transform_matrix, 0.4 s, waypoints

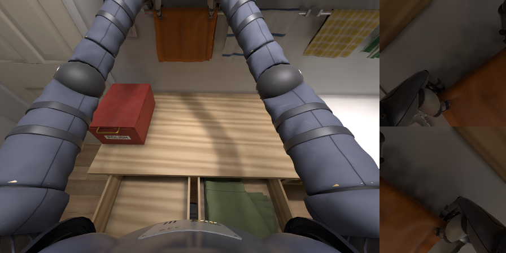R 845 -89 610, 61 -2 -79, 79 -2 61, 17, tips 15 25 125, 21 57 126, 3 57 127, -13 59 122, -27 50 110. L 850 127 606, 61 -2 -79, -79 3 -61, 16, tips 15 -27 125, 21 -58 127, 4 -58 127, -13 -59 123, -28 -53 109. Base. Head 0 52. Camera 128 0 730, 61 0 -79, 0 -100 0
right matrix: 0.031 0.789 0.613 0.845 1.000 -0.020 -0.024 -0.089 -0.006 0.614 -0.790 0.610; gripper: 0.017; thumb: 0.015 0.025 0.125; index: 0.021 0.057 0.126; middle: 0.003 0.057 0.127; ring: -0.013 0.059 0.122; little: -0.027 0.050 0.110
left matrix: -0.036 -0.792 0.610 0.850 -0.999 0.028 -0.022 0.127 0.000 -0.610 -0.792 0.606; gripper: 0.016; thumb: 0.015 -0.027 0.125; index: 0.021 -0.058 0.127; middle: 0.004 -0.058 0.127; ring: -0.013 -0.059 0.123; little: -0.028 -0.053 0.109
base: 0.000 0.000 0.000
head: 0.001 0.908

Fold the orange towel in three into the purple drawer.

right matrix: 0.037 0.794 0.607 0.839 0.999 -0.029 -0.024 -0.089 -0.002 0.607 -0.794 0.616; gripper: 0.002; thumb: 0.016 0.039 0.122; index: 0.021 0.049 0.124; middle: 0.005 0.050 0.124; ring: -0.013 0.058 0.121; little: -0.028 0.049 0.109
left matrix: -0.035 -0.782 0.622 0.844 -0.999 0.028 -0.021 0.127 -0.001 -0.622 -0.783 0.612; gripper: 0.002; thumb: 0.016 -0.038 0.122; index: 0.021 -0.049 0.124; middle: 0.004 -0.053 0.124; ring: -0.012 -0.054 0.122; little: -0.027 -0.051 0.109
